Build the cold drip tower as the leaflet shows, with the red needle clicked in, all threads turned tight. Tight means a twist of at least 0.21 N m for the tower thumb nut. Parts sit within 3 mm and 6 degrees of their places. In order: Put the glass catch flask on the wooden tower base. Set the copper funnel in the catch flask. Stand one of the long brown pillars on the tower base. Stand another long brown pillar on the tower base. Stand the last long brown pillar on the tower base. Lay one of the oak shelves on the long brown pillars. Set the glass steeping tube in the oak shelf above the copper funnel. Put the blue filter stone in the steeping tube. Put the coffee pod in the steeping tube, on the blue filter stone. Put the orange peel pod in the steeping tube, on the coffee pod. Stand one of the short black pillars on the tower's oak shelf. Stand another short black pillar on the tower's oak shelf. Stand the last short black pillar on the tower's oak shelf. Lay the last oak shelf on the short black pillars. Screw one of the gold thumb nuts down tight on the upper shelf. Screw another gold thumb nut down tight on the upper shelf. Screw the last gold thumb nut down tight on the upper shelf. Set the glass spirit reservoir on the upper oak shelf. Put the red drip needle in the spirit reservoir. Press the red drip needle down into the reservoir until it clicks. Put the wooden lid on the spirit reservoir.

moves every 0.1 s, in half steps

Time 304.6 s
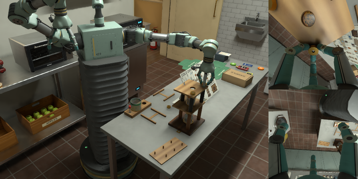C530 R412595536500600500593500538142t500418647i571541647m429541647e350560560 L610670566500600500441500581026t500521647i518489647m482489647e581620630

L500498503500610500500t500484492i478513487m521512487
L500496503500626500500m520511488
L500496503498632499500i480513488
L502496501500634497500t500483492i477514486m522511487
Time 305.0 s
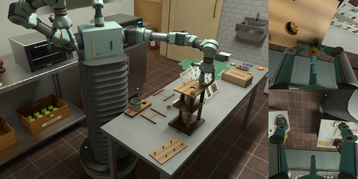C530 R412595536500600500593500538142t500418647i571541647m429541647e350560560 L610671565500600500504500600023t500520646i517490646m483491646e581618630

L502496501500636497500t500481490i475515483m524513485
L502496501500636497500t500479488i472517480m526515482
L503496500498636499500
L503496500498636499500t500479489
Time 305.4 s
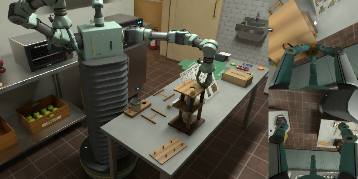C530 R412595536500600500593500538142t500418647i571541647m429541647e350560560 L610671565500600499573500568023t500519645i517490646m484490646e582616631

L503496500498636499500i472517481
L501496498500636497500
L503496497500636497500
L501496496500636497500
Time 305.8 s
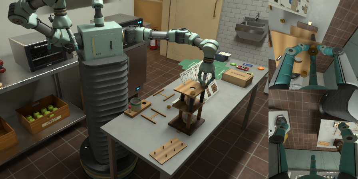C530 R412595536500600500593500538142t500418647i571541647m429541647e350560560 L610671565500600499600500497022t500519645i517490646m484490646e581614631

L501496496498636499500
L500496497498638499500
L500496497498638499500
L498496496498636499500
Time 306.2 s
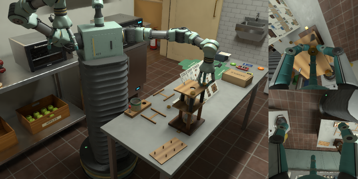C530 R412595536500600500593500538142t500418647i571541647m429541647e350560560 L610671565499600499568500427022t500518645i516489646m483490646e581612630

L498496496498636499500
L497496497497636497500
L497496497497638497500
L496496499498636499500
